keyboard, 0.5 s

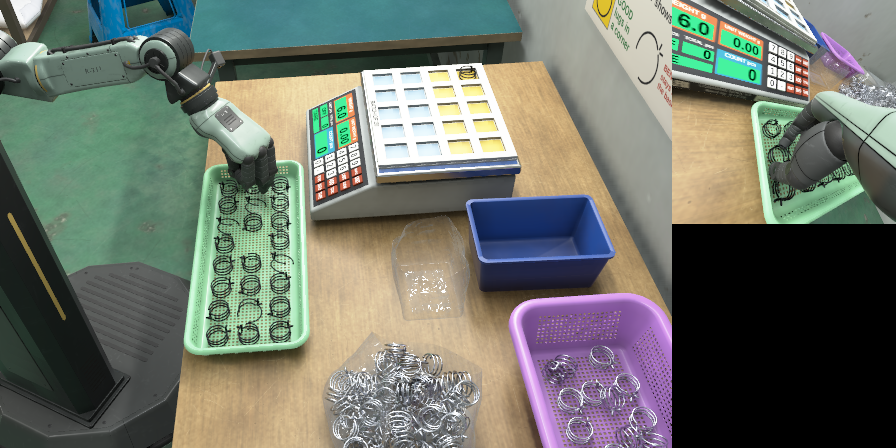R -177 797 901, 0 100 -1, 84 0 -54, 14, tips 19 32 149, 21 77 150, 8 52 86, -13 48 75. Base. Camera 822, -3 71 70, 100 4 0

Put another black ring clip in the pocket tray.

> d46 r66 w14 q1 x14 thumb 0 -1 -1 middle 0 1 -6 ring 0 1 -4
